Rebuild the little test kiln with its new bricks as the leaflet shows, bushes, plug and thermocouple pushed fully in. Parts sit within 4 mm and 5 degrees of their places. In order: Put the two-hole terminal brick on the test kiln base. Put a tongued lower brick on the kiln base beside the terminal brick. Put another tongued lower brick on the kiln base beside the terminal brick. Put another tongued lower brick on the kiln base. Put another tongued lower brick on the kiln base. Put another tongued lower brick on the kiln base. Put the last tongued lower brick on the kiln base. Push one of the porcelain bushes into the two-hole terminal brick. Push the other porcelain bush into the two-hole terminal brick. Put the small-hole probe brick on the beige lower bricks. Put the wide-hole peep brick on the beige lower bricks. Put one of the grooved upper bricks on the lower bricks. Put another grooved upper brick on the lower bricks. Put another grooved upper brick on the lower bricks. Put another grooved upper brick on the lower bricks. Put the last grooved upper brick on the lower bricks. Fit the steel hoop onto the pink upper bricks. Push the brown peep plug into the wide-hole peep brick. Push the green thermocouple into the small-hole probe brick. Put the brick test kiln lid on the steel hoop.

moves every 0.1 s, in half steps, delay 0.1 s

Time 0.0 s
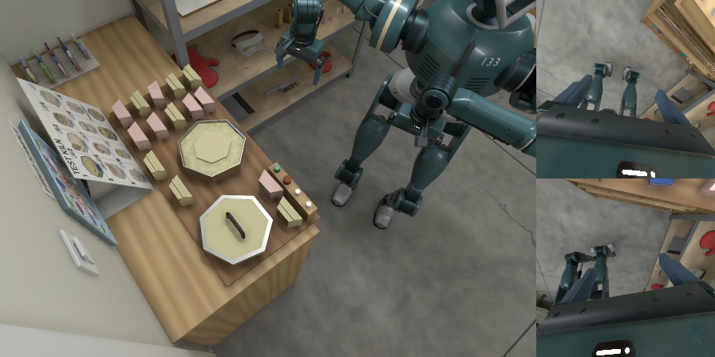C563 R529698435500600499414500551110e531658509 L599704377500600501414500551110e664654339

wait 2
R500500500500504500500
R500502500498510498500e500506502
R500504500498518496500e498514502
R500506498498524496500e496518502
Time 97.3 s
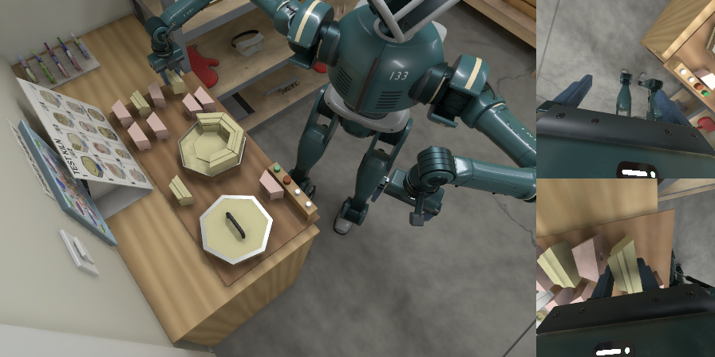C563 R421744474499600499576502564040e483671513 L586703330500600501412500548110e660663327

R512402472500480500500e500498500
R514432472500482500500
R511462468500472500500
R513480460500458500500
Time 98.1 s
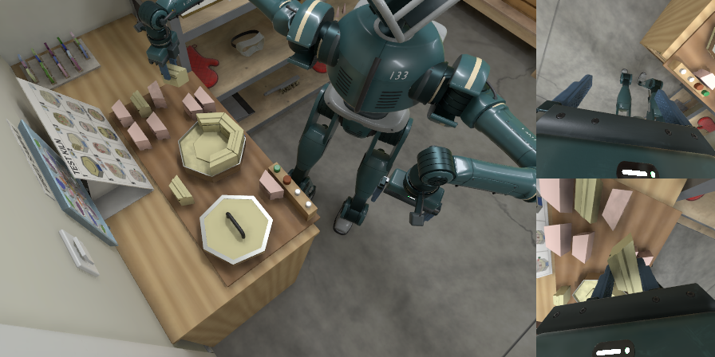C563 R428722456499600499528502596040e480670511 L586703330500600501413500548110e660663327

R538498399500408500500
R540500405500410500500
R535500417500420500500
R527500436500432500500
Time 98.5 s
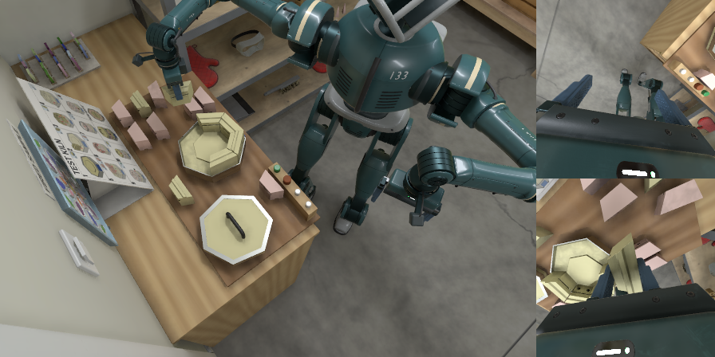C563 R436722435500600499462501592040e471673502 L586703330500600501413500548110e660663327

R519500452500450500500
R515500462500464500500
R515504464500468500500
R515508462500468500500
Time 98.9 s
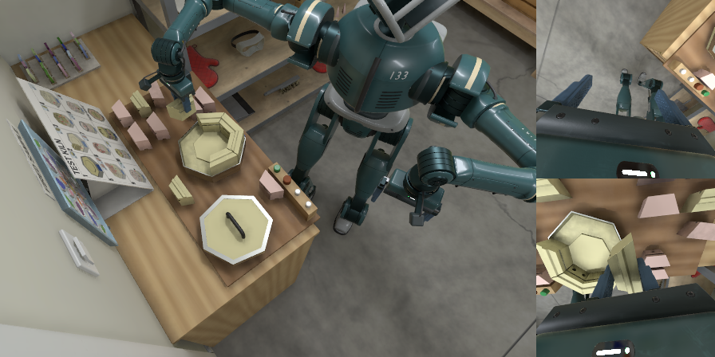C563 R441722423500600499427501568040e465674493 L586703330500600501413500548110e660663327

R512514472500478500500
R506520486
R502516496498498498500
hold
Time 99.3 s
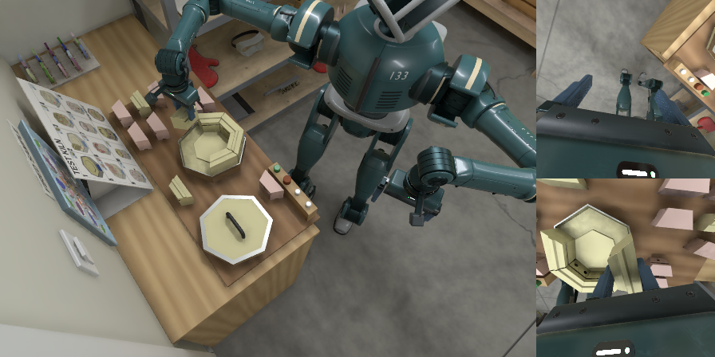C563 R443725418500600499418500558040e464675490 L586703330500600501413500548110e660663327

R500498500500500500500
hold
hold
hold
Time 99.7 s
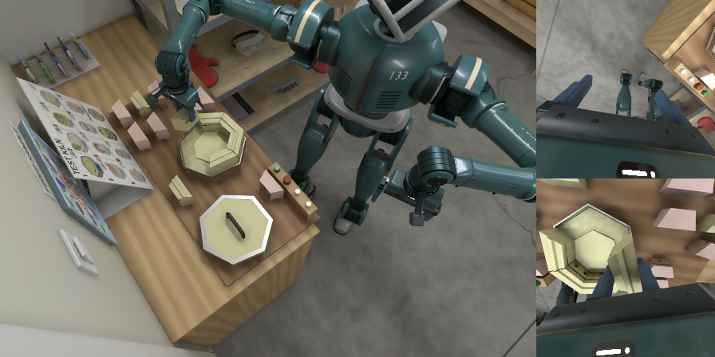C563 R443726417500600499418501557040e464675490 L586703330500600501413500548110e660663327

R500508500
R500520500502502500500
R500536500
R502548500
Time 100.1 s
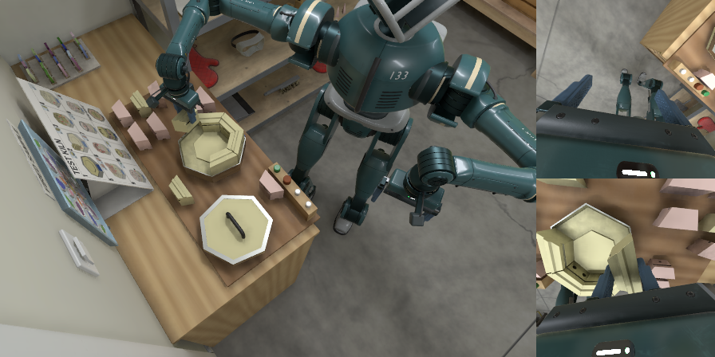C563 R443730417500600500419500558040e463675489 L586703330500600501413500548110e660663327

R502550500
R502542500
R502534498
R504526498
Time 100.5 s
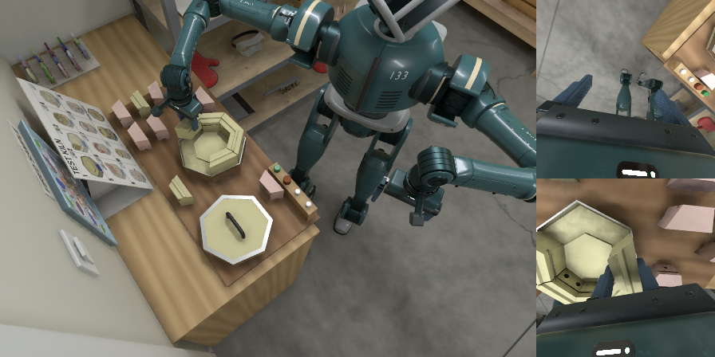C563 R443739417500600500419500558040e463676489 L586703330500600501413500548110e660663327

R504520498
R502516498
R500514500
R500512500
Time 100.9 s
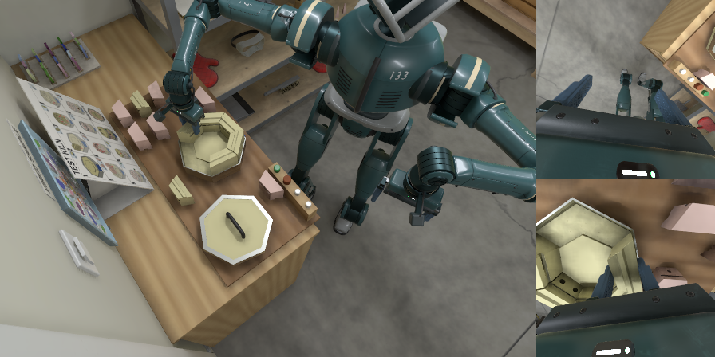C563 R443743417500600500419500558040e463676488 L586703330500600501413500548110e660663327

hold
hold
R500502500
hold
R500504500500500500511
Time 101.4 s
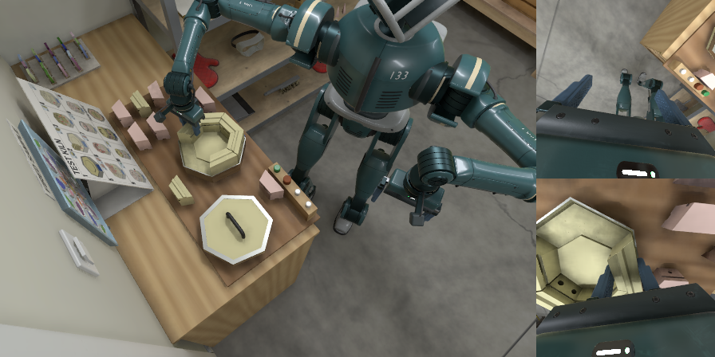C563 R443744417500600500419500558040e463676488 L586703330500600501413500548110e660663327

hold
hold
hold
R500496500
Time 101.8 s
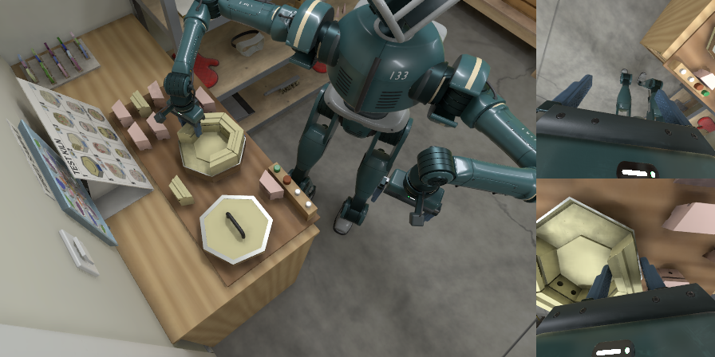C563 R443745417500600500419500558051e463676488 L586703330500600501412500548110e660663327

R500482500
R500464500500500500505
R498456502
R494456504500504500500
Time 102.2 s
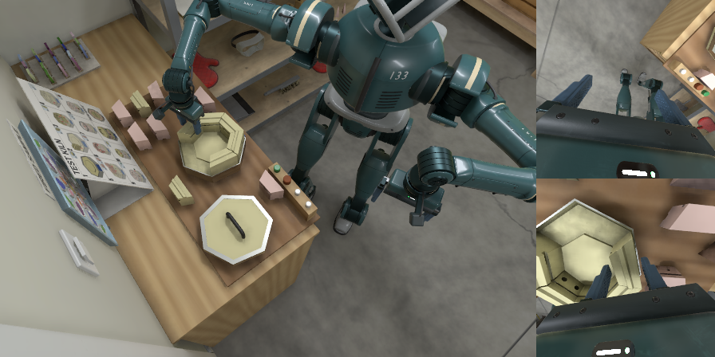C563 R443739417500600500419500558056e463676489 L586703330500600501412500548110e660663327

R480464514500516500500
R466474523500530500500
R462486527502538500500
R462494525500540500500
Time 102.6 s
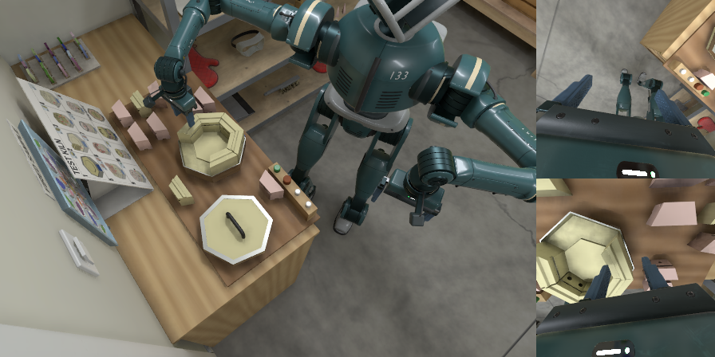C563 R439733420500600500428500570056e464675491 L586703330500600501413500548110e660663327

R451498533500552500500
R437498545500568500500
R421500555500582500500
R415504559500588502500e500504504
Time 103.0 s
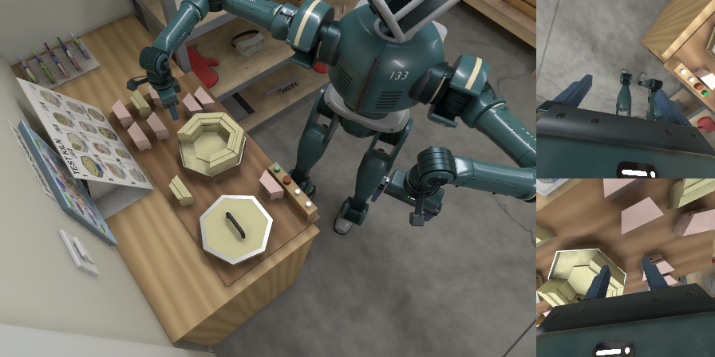C563 R427732429501600499464501593056e465674493 L586703330500600501413500548110e660663327

R415514557500586502500e496506498
R419526555500584500500e494508490
R417540559500586500500
R415550561502588502500
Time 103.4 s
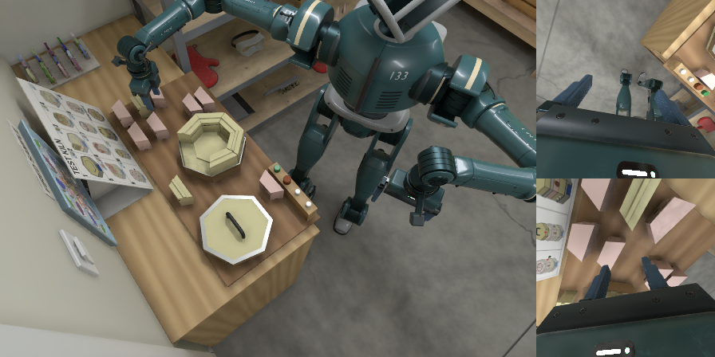C563 R409736441501600499527501596056e465675492 L586703330500600501412500548110e660663327

R421546555502580502500
R433540545500570502500
R453528533500548502500
R470518520500530502500
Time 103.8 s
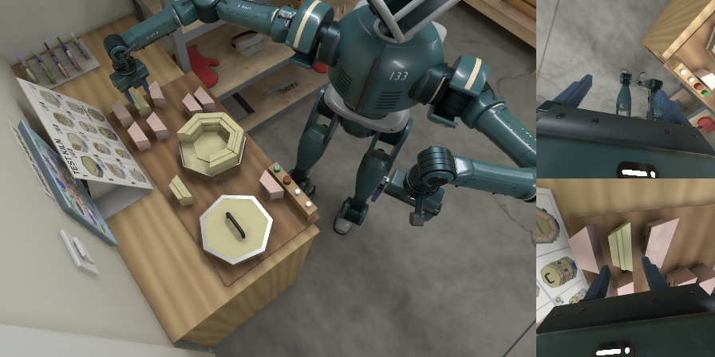C563 R394745452500600499574501567056e461678485 L586703330500600501413500548110e660663327

R486508508
R496502502502504500500
R500500498
hold
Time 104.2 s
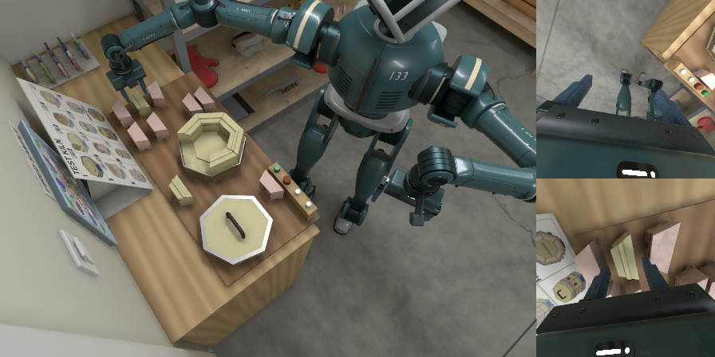C563 R391746454500600499580500560056e460679482 L586703330500600501412500548110e660663327

hold
R500512498
R498524498498500502500
R498534498
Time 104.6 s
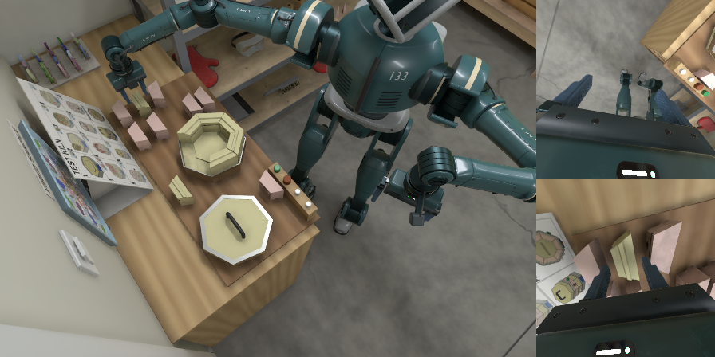C563 R391748454500600499580500560056e460680482 L586703330500600501413500548110e660663327

R500536500
R502536500
R500530500
R500516500
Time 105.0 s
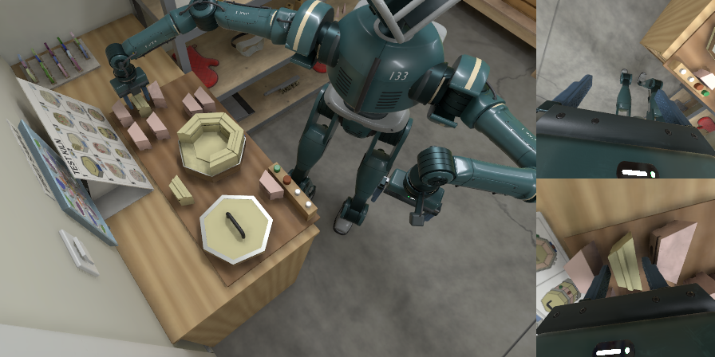C563 R391755454500600499580501560056e459681481 L586703330500600501413500548110e660663327

hold
hold
R500500500500500500474
hold
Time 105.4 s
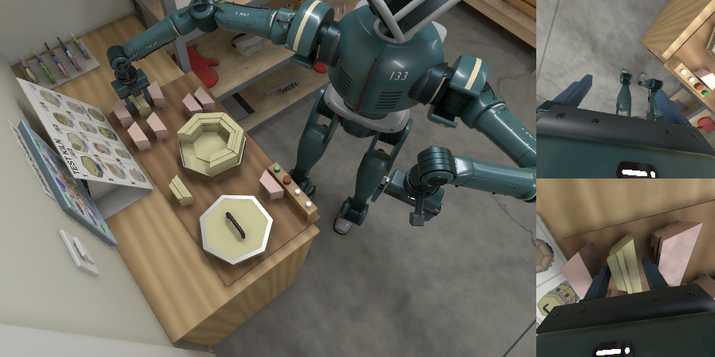C563 R391757454499600499580501560056e459682480 L586703330500600501413500548110e660663327

R500500500
hold
hold
hold
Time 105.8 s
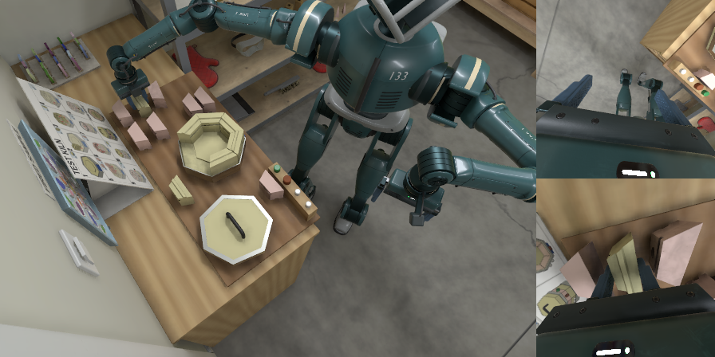C563 R391757454499600499580501560040e459682480 L586703330500600501413500548110e660663327

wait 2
R500482500
R500462500
R500434500
R500418498
